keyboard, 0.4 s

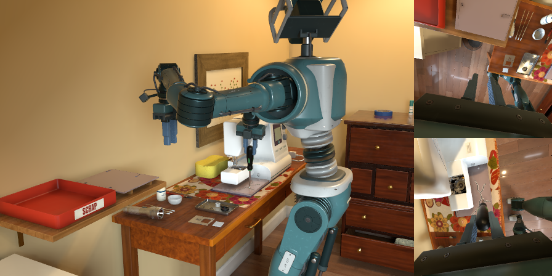R 174 426 1707, 2 96 26, 90 10 -42, 25. L -120 284 1294, 0 100 0, 51 0 86, 23. Base. Camera 1382, 0 21 98, 100 2 0

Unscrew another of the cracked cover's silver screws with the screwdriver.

R> d1 s1 i1 e46 j13 x25
